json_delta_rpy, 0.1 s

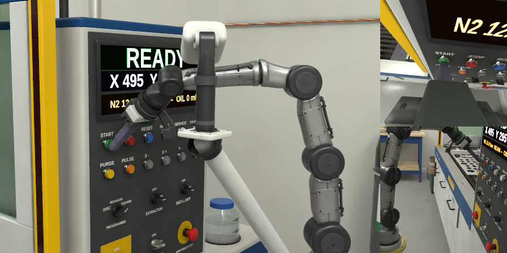R 459 234 1216, 73 1 -68, 1 -100 0, 0. Camera -409 1078 1427, 60 -79 -13, -80 -60 2

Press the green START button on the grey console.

{"arm": {"position": {"x": 2.0, "y": 1.0, "z": -0.4}}}
